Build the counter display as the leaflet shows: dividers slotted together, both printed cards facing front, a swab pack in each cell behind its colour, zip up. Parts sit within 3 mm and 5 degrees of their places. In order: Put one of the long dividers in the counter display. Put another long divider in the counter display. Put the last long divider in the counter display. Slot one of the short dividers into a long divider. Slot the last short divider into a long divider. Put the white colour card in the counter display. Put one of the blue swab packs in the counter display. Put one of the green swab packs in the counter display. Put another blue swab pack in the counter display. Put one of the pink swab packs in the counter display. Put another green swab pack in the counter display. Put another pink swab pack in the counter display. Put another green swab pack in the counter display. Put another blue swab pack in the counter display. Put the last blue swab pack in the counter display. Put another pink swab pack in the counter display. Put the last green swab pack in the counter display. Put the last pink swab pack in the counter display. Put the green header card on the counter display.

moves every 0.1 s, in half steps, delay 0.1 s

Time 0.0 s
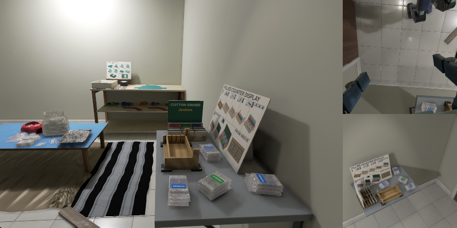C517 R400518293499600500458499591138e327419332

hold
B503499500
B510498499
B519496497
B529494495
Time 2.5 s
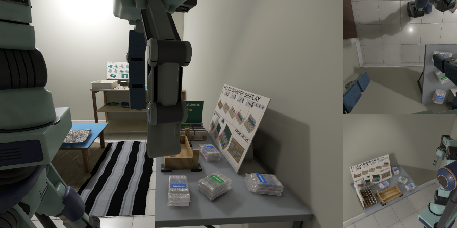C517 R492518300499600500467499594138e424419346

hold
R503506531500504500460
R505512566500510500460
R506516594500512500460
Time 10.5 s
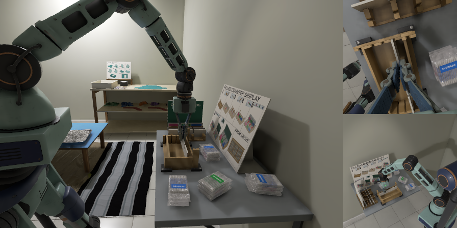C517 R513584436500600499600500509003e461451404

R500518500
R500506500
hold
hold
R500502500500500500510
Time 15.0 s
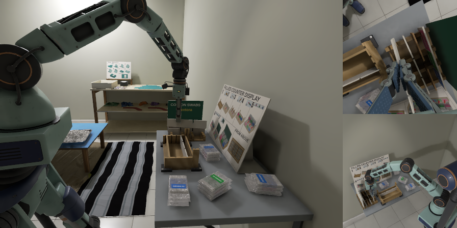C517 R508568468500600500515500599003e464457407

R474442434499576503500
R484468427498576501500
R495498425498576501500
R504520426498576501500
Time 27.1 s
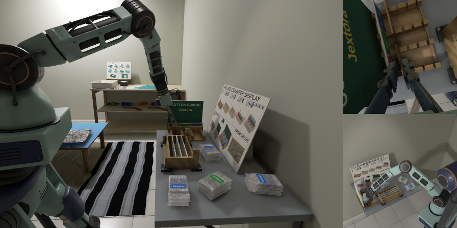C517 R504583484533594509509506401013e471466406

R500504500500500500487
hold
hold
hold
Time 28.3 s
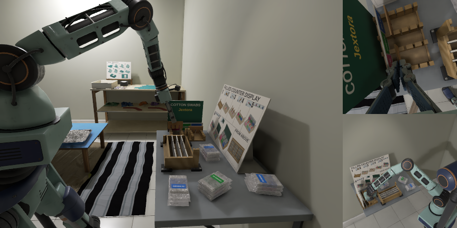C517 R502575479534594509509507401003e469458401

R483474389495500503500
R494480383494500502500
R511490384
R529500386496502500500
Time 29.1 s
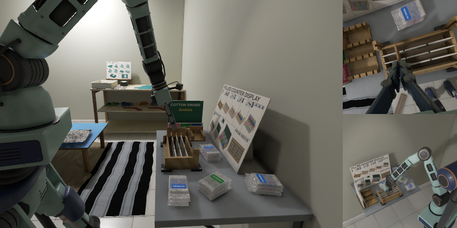C517 R504570434533594507508504400003e463440372

hold
hold
hold
R504502500499500513500
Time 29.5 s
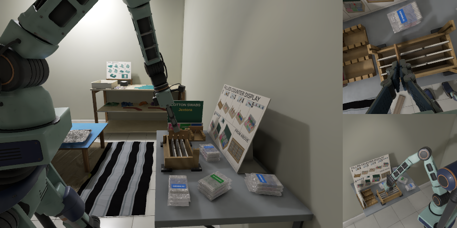C517 R505570434533594506509503400003e463440373

R507504500498498523500
R507508500499498520500
R502512499
R501510502501500497500
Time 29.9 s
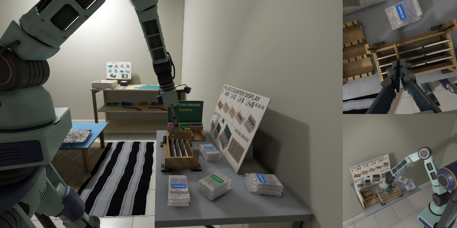C517 R506572434521598505509503400003e469445368

R503508501501500494500
R500508500500500493500
R497508499501500490500
R496508500502500489500
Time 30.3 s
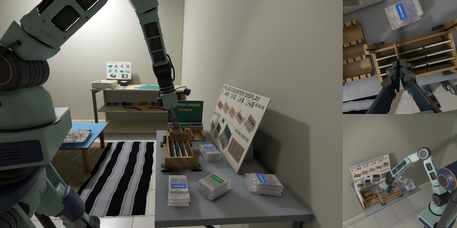C517 R506574434526596505509503400003e467443372

R496508500502500492500
R497514499500500493500
R496520500
R497526499
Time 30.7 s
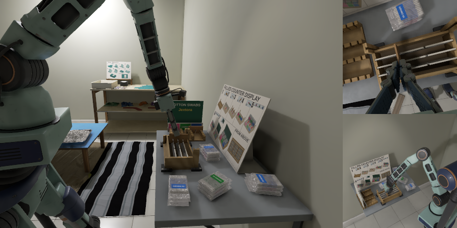C517 R505576434532594506509503400003e466442375

R499530498500500500500
R500528500
R498530501
R501522502
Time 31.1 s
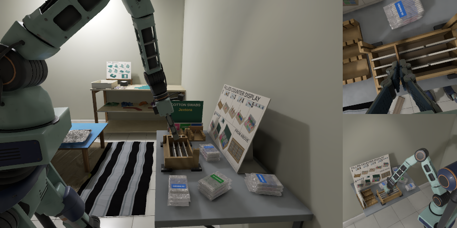C517 R504580433533594506509503400003e467445378

R500504500
hold
hold
R500502500500500500510
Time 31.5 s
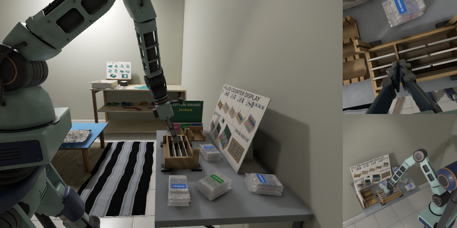C517 R505583433533594506509503400003e468446379

R500502500500500500504
hold
hold
R500500500
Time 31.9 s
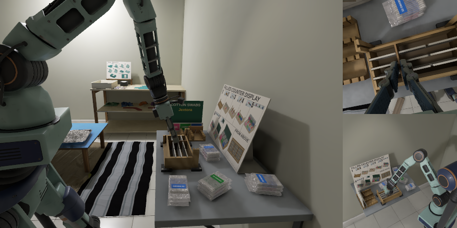C517 R505583434533594506510503401009e468446379

R500482500
R505460504500500500503
R522444526
R541440552503500501500
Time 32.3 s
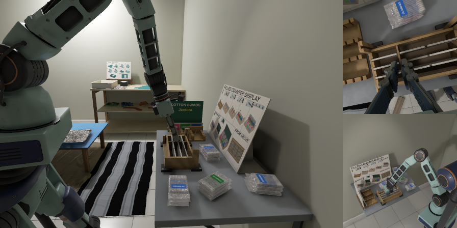C517 R506577434533594506510503400013e466443377

R551450572e518520503
R554462584
R552478592502502499500
R548490597
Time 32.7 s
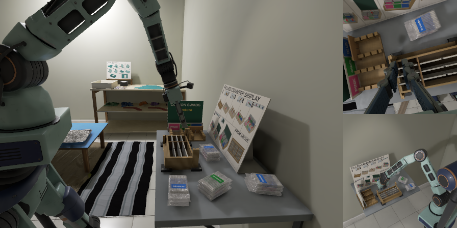C517 R517567451533594507509504401013e471450381

R545504599502500499500
R542518599
R537532598503500498500
R530538590
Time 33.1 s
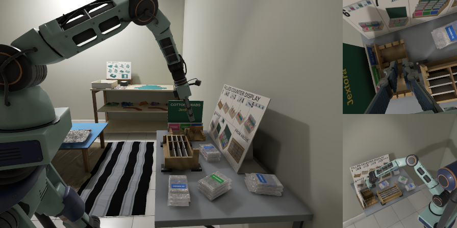C517 R528569472532594507509504400013e476466397

R521540570503500498500
R513536546
R507520522
R503506508
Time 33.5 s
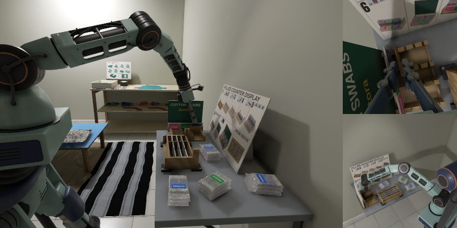C517 R532577486532594508508505401013e476477406

hold
hold
R502514499
R501530502
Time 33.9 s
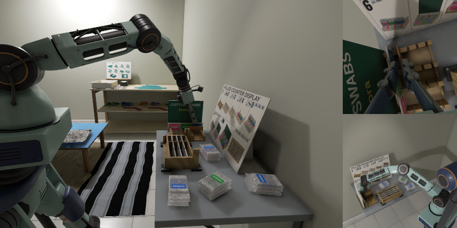C517 R532578486533594509509506401013e476478406

R501532502
R501524502e504516500
R500514500e505512497
R500506500502500499487
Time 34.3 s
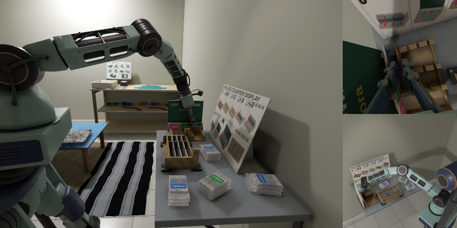C517 R532584486533594509509506401013e477481407

R500502500
R500502500500500500500
hold
hold
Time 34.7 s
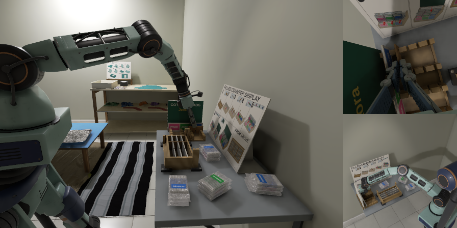C517 R532584486533594509509506401003e477481407

hold
R499496503
R499476503
R499448498
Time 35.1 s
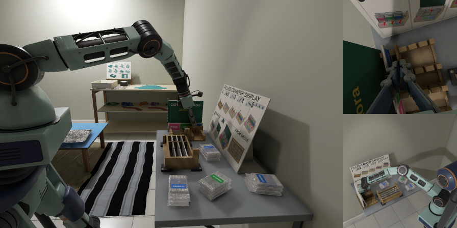C517 R532583486533594509509506401003e477480407

R488426482
R477424457
R466432429498500501500
R460444409
